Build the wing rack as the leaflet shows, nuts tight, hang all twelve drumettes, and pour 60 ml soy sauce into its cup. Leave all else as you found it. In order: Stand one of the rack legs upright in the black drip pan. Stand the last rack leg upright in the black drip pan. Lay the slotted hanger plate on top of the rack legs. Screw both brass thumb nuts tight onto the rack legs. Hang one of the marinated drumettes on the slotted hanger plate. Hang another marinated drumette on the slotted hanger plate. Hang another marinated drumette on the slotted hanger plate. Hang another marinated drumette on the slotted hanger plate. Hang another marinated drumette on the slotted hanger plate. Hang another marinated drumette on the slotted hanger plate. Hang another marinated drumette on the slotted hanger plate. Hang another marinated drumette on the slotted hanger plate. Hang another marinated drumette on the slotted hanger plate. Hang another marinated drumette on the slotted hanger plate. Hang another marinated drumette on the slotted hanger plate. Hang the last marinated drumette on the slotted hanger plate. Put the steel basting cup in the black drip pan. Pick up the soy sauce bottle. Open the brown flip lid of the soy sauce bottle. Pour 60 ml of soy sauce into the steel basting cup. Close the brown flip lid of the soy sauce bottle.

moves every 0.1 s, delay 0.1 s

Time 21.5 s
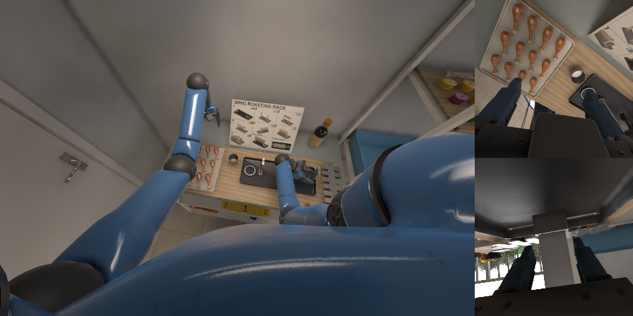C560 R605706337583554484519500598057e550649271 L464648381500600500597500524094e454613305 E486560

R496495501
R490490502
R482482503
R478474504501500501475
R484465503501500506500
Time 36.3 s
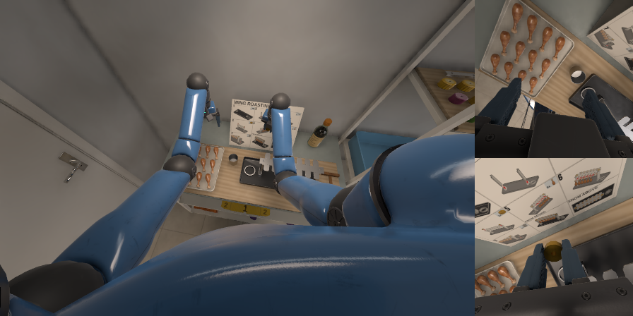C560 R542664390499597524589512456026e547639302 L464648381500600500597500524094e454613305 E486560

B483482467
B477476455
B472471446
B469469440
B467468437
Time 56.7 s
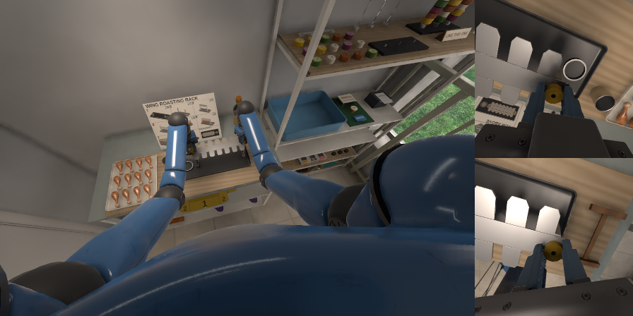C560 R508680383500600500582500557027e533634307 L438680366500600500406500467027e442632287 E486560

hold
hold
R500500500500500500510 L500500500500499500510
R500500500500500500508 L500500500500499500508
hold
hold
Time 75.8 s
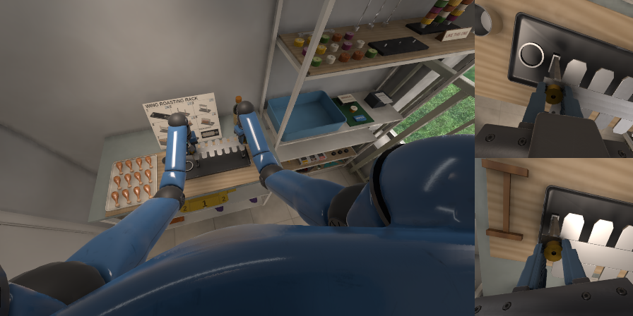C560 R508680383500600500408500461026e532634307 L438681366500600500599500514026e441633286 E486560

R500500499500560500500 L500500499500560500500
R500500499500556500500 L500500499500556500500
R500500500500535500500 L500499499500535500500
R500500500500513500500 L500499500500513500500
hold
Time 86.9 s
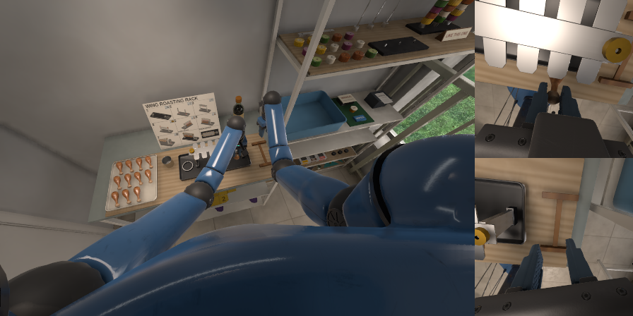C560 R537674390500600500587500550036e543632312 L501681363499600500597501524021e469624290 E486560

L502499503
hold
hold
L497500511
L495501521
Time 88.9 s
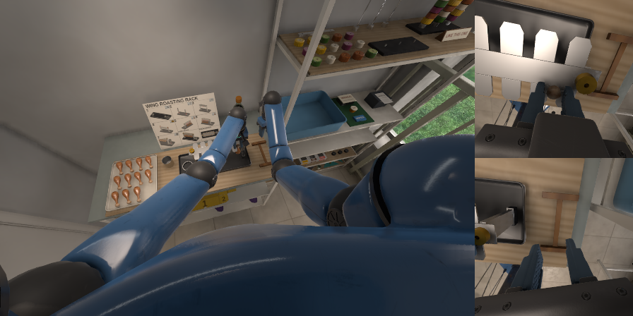C560 R537674390500600500587500550036e544632312 L500681374500600500597500524028e471614300 E486560

hold
L500494500
L500488499
L500484499
L497484498
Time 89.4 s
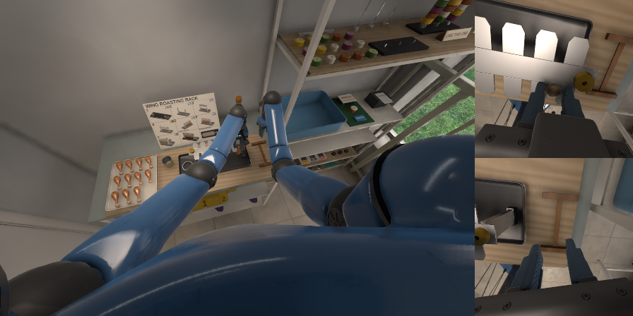C560 R537674390500600500587500550036e544632312 L500678374500600500597500524028e471614300 E486560

L485489492
L470496483
L456500475499499500500
L448501470499498500500
L444503468500498500500
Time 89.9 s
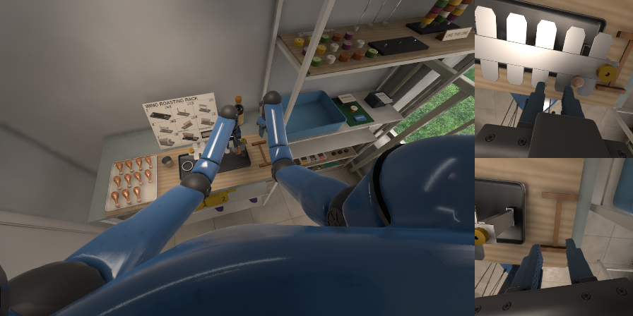C560 R537674390500600499587500550036e544632312 L486674366500600500597500525028e460629289 E486560

L443506468500498501500
L443509469499498501500
L443511470499498500500
L443513471500497500500
L443515472500497501500
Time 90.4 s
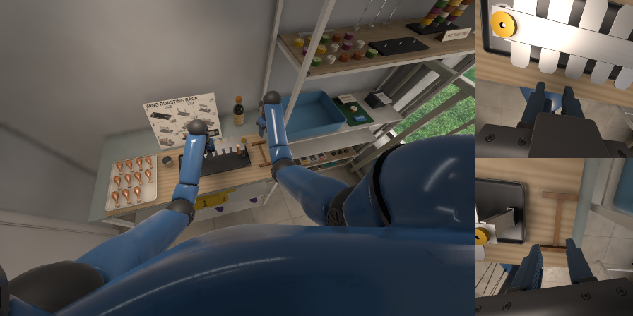C560 R537674390500600500587500550036e544632312 L455678350501600500596499528028e446642271 E486560

L443516472499498501500
L444518473499498501500
L444519474500497501500
L444520475500497500500
L443520477500497500500
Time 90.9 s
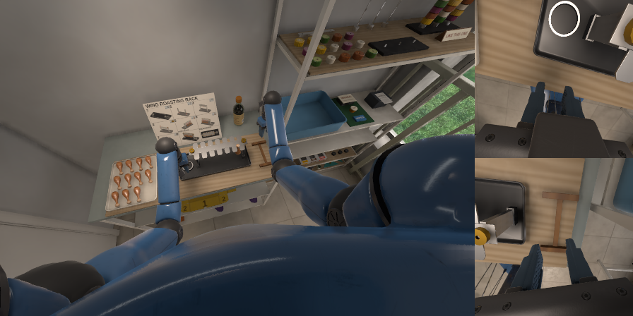C560 R537674390500600500587500550036e544632312 L424688335500600500594500533028e438647257 E486560

L443521477500497501500
L443520478500498501500
L443520477500498501500
L442519478500497501500
L442520478500497501500
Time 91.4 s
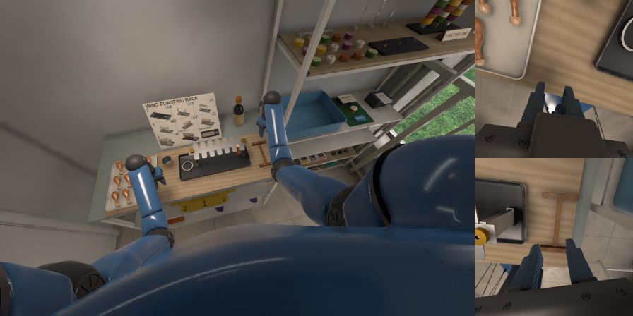C560 R537674390500600500587500550036e544632312 L393699322501600500593499538028e431647253 E486560

L442519478500498501500
L444518479500498501500
L456514483500498501500
L469510488
L484504494499499501500
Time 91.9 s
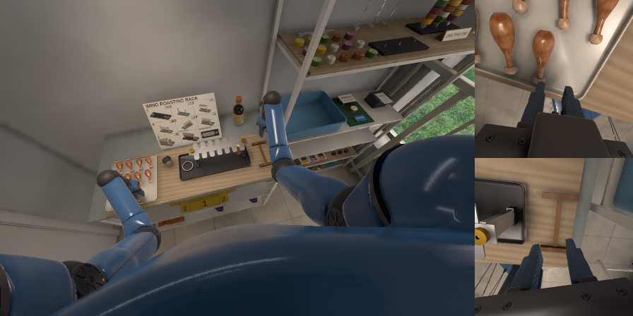C560 R538674390500600500587500550036e544632312 L364709311500600501591499541028e421644255 E486560

hold
L500499501
hold
L500502500
L499513500
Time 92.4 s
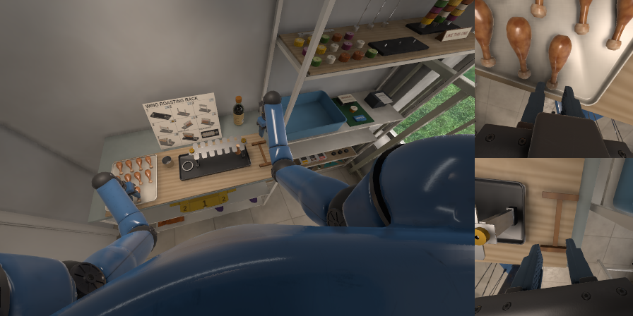C560 R537674390500600500587500550036e544632312 L363709311500600500591500542028e420644256 E486560

L499523500501499500500
L499523500
L500518499
L501510500
L501503500
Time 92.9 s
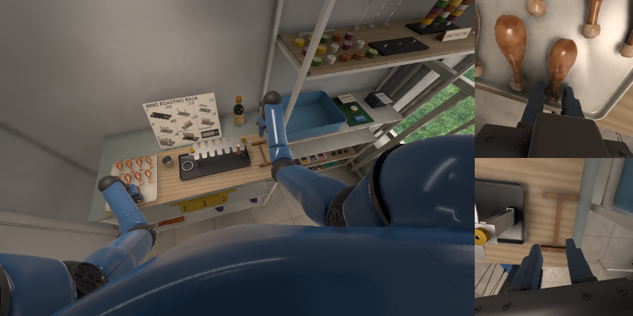C560 R537674390500600500587500550036e544632312 L363719311500600500590500543028e419643256 E486560

hold
L500500499500500500490
hold
hold
hold
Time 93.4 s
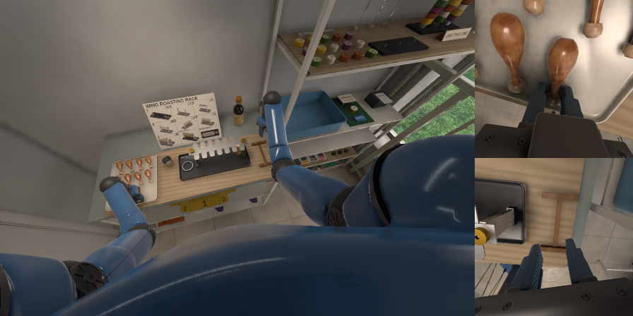C560 R537674390500600500587500550036e544632312 L363720311500600500590500543021e419643257 E486560

hold
hold
L499494502
L498487505500500500496
L496476509500500500509
L494467511
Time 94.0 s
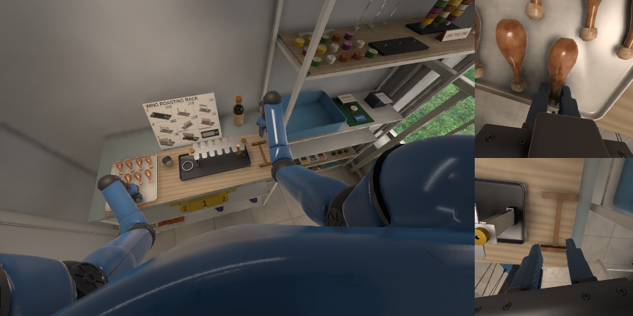C560 R537674390500600500587500550036e544632312 L362714313500600500590500543020e418643258 E486560

L494464513
L498465513
L516470515
L536476519500502500500
L550483522500503500500
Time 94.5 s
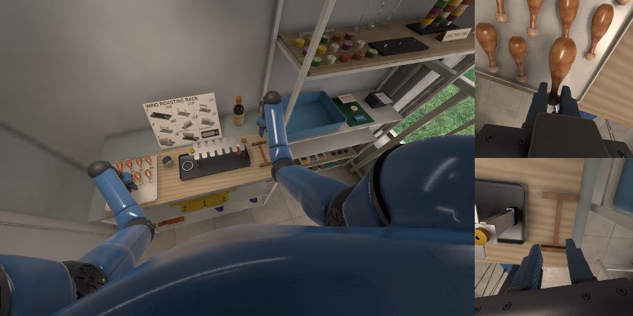C560 R538674390500600500587500550036e544632312 L368697321499600500591500542021e420643260 E486560

L556488524500503499509
L558493524500503499500
L559497523
L559498521500502499500
L559497519500503499500
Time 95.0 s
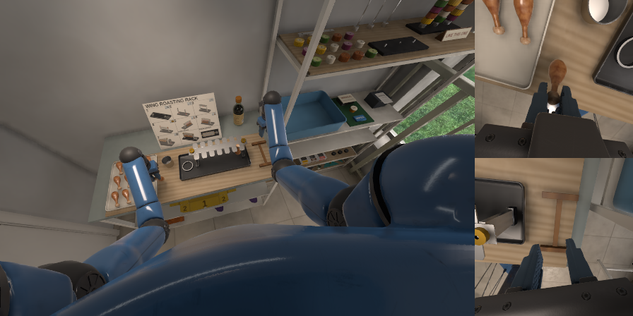C560 R537674390500600500587500550036e544632312 L402693335500600500593500537021e431645261 E486560

L561495517500503500500
L562492515501502500500
L562490513500502499500
L561488512500503499500
L560486512500503499500
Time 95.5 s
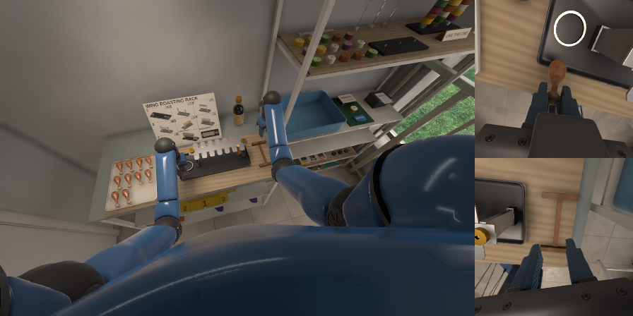C560 R537674390500600500587500550036e544632312 L433688342499600500595501533021e441645264 E486560

L560486512500502499500
L560487514500502499500
L560487516500503500500
L560489518500503500500
L559492521500503499500
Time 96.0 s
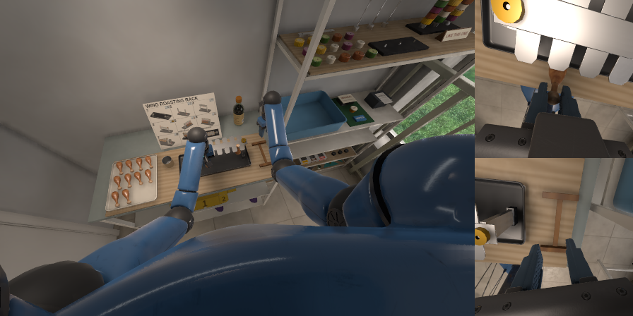C560 R537674390500600500587500550036e544632312 L466681350499600500596501528021e452640273 E486560

L558495525501503499500
L555497526501503499500
L542499522
L528501516500501499500
L513501508
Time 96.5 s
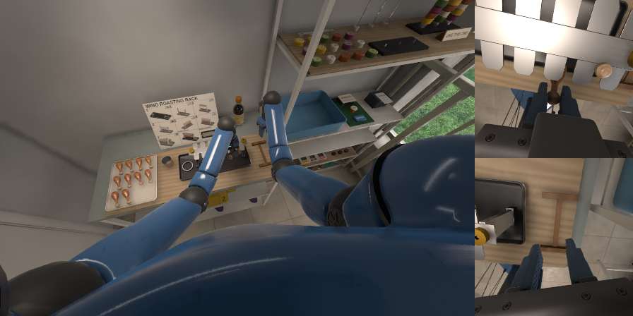C560 R537674390500600500587500550036e544632312 L491681361500600500597500524021e464629287 E486560

L503500502501501500500
hold
hold
hold
hold
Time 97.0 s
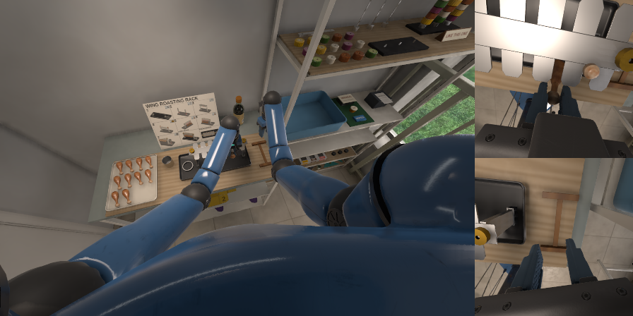C560 R537674390500600500587500550036e544632312 L492681362500600500597500523021e465629287 E486560

L500500501
hold
hold
hold
L497499510
L495500519
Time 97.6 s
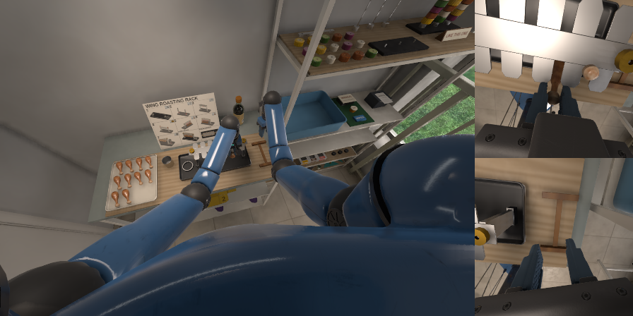C560 R537674390500600500587500550036e544632312 L492681363500600500597500523021e465628289 E486560

L495500522
L496501519500500500510
L497500511500499500507
hold
hold
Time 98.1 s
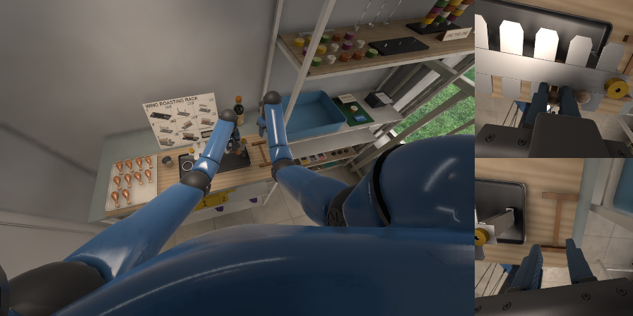C560 R537674390500600500587500550036e544632312 L490681371500600500597500524021e465621295 E486560

hold
hold
hold
hold
hold
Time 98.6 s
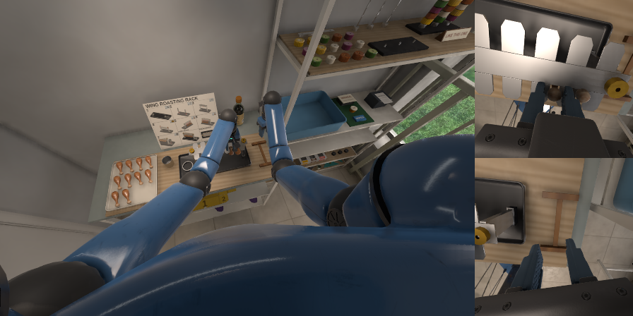C560 R537674390500600500587500550036e544632312 L490681371500600500597500524028e465622296 E486560

hold
hold
L500494500
L500488500
L500484500
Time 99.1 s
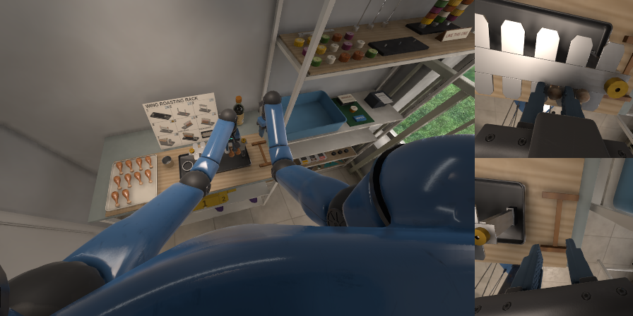C560 R537674390500600500587500550036e544632312 L490679372500600500597500524028e465621296 E486560

L497483498
L479486492500499500500
L459492484500497500500
L446497478500496500500
L441499476499495500500
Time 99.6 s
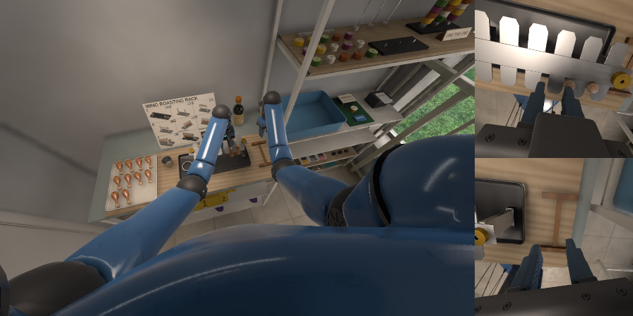C560 R537674390500600500587500550036e544632312 L475673366500600501596500527028e457629289 E486560

L439502475499495500500
L441505475500495500500
L442509474500495500500
L442511474499495501500
L443512474499495501500
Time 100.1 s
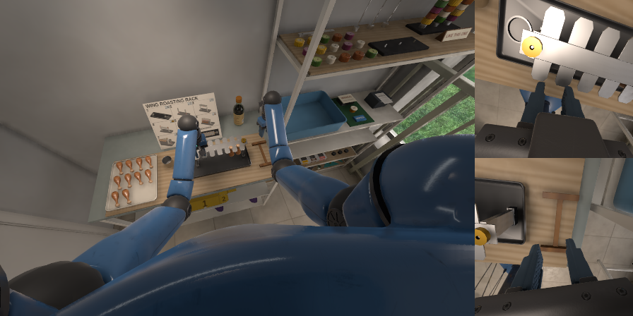C560 R537674390500600500587500550036e544632312 L446675353501600500593499536028e443640275 E486560

L443514474500495501500
L443516474500496500500
L444516473500496500500
L445517474500495501500
L445518474499495501500
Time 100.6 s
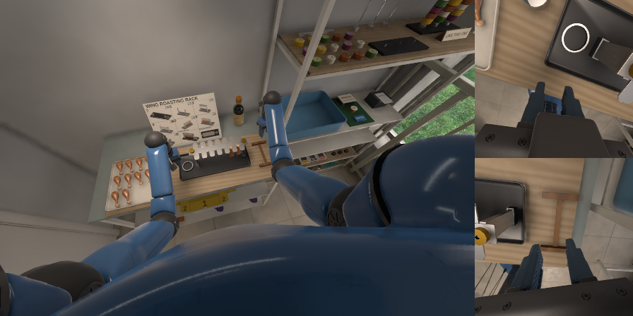C560 R537674390500600500587500550036e544632312 L415683339501600500590499544028e434644263 E486560

L445519474500495501500
L445520473500495501500
L446520473500495501500
L446520474500496500500
L445521474500496500500
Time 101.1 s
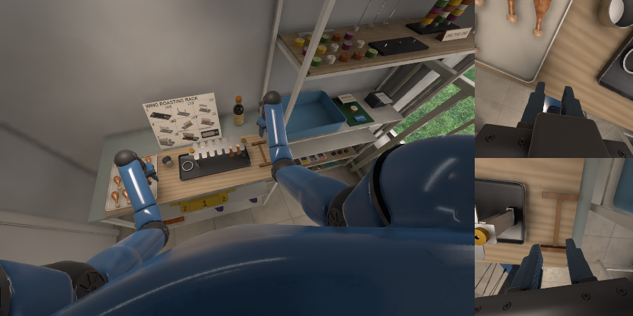C560 R537674390500600500587500550036e544632312 L385694325501600500585499552028e426645258 E486560

L445521474500495501500
L447522474500495501500
L449522476500496501500
L459518481500497501500
L472512487500497501500
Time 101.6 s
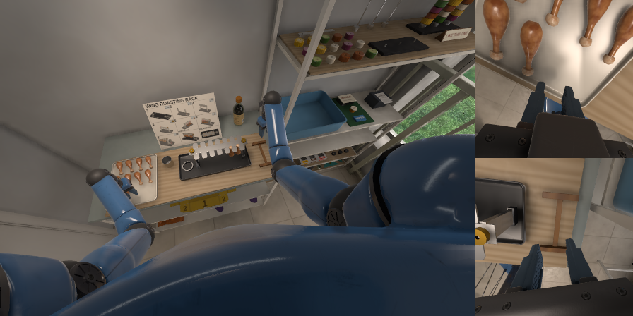C560 R537674390500600500587500550036e544632312 L356706311501600500581499559028e414642258 E486560

L486506494
L496501499
hold
L500499500
L500502500
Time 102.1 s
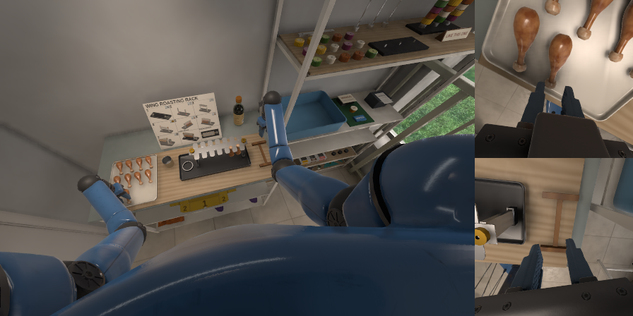C560 R537674390500600500587500550036e544632312 L350709308500600500580500560028e412641258 E486560

L498513500500503500500
L496523499499505500500
L497523499
L499518500
L500510500
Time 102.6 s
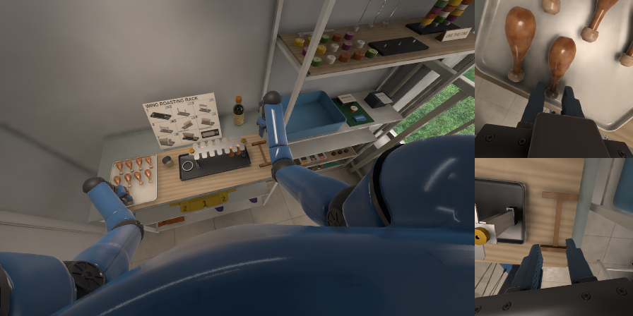C560 R538674390500600500587500550036e544632312 L350718308500600499582500557028e410639260 E486560

hold
hold
L501499499501500500490
hold
L500500500
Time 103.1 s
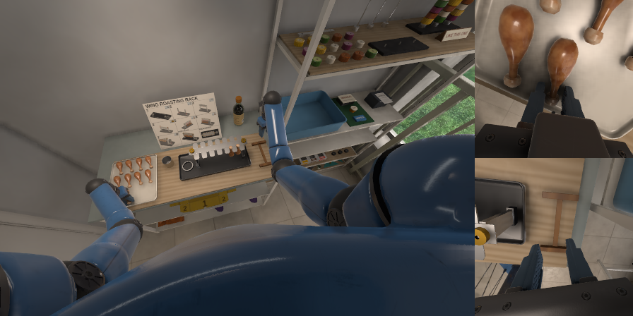C560 R537674390500600500587500550036e544632312 L350719308500600500582500557028e410639260 E486560

hold
hold
L500500500500500500497
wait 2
L498494502500500500496
L497487504500500500509
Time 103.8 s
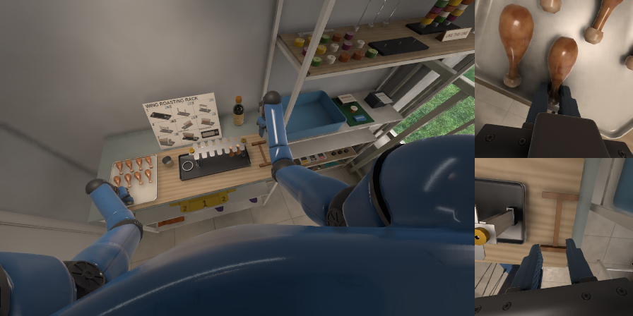C560 R537674390500600500587500550036e544632312 L349719308500600500582500557020e409639260 E486560

L495477508
L493468510
L492464511
L496465513
L515470517500502500500
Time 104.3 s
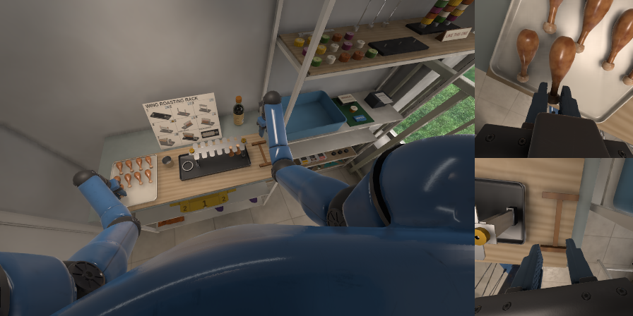C560 R537674390500600500587500550036e544632312 L346702314500600500582500557021e407637263 E486560

L536477521500503500509
L552483522499503500500
L559486522499504500500
L561489521500504500500
L562492520501504499500
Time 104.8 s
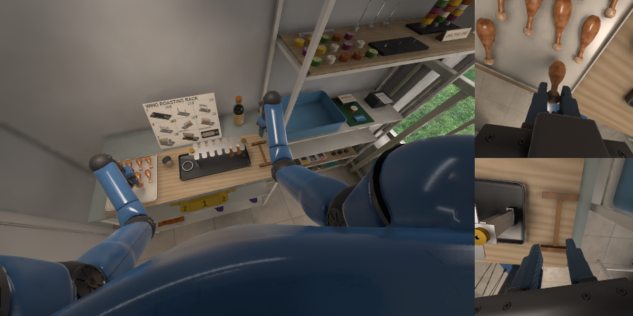C560 R537674390500600500587500550036e544632312 L373692326499600500586501551021e421642262 E486560

L562494517500504499500
L562495516500504499500
L563496515500503499500
L564496514500503499500
L565496513500504500500
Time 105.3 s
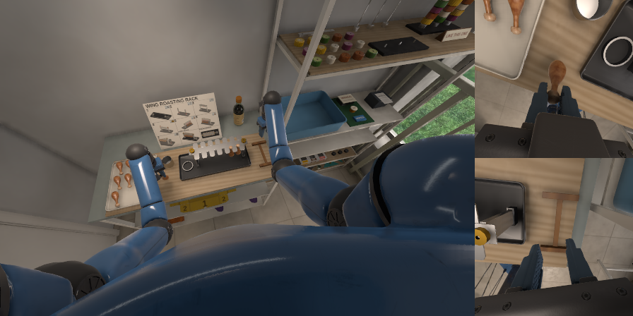C560 R537674390500600500587500550036e544632312 L407690335500600500589501545021e434645261 E486560

L564495513500504500500
L563494513500504499500
L563493513500504499500
L563493514500505499500
L563492516500505499500
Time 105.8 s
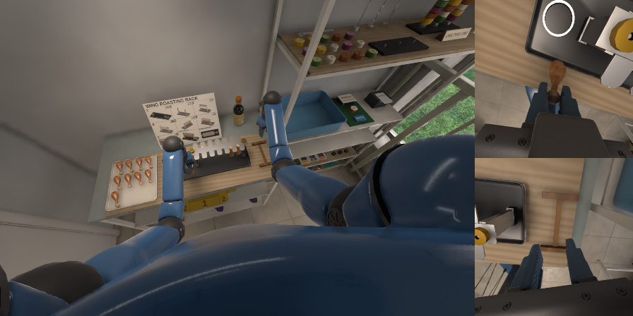C560 R537674390500600500587500550036e544632312 L445686342499600500593501537021e444645264 E486560

L563491519500505499500
L561490523501506499500
L559491527501507500500
L555492529500507500500
L542494526500505499500
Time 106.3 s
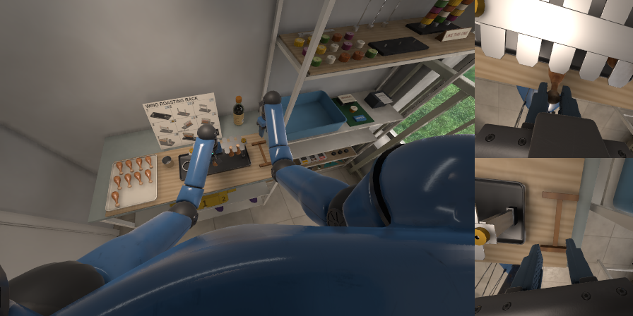C560 R537674390500600500587500550036e544632312 L475682354499600500596501527021e456637278 E486560

L527496520500504499500
L513498511
hold
hold
hold
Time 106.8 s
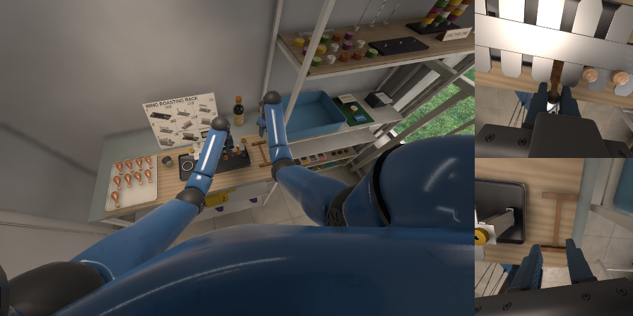C560 R537674390500600500587500550036e544632312 L482681360500600499597500523021e460633284 E486560

hold
hold
L498500510501500500500
L496500519
L495500521
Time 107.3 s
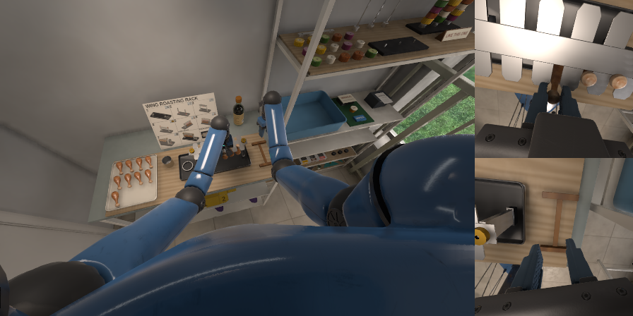C560 R537674390500600500587500550036e544632312 L481681364500600500597500523021e459630287 E486560

L496501518500500500510
L497500511500500500507
hold
hold
hold
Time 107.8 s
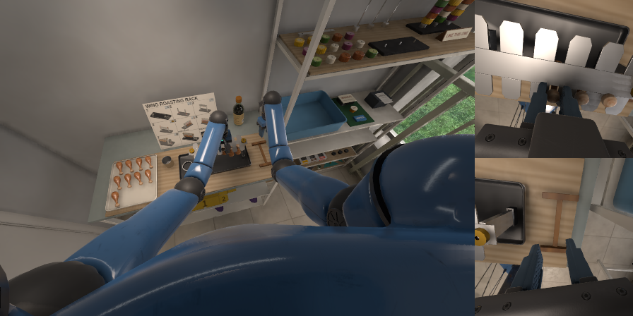C560 R537674390500600500587500550036e544632312 L480681369500600500597500523029e460627292 E486560

hold
hold
hold
hold
hold
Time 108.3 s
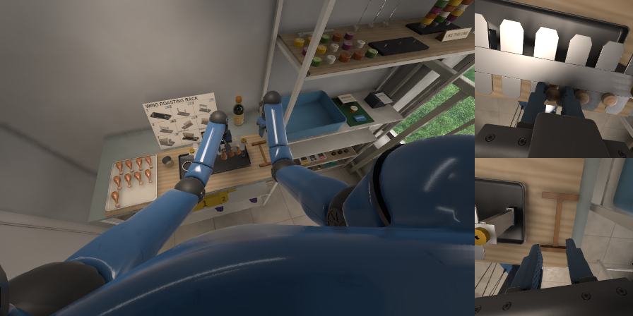C560 R537674390500600500587500550036e544632312 L480681369500600500597500523028e460627292 E486560

hold
L500494500
L500488500
L500484500
L497483499
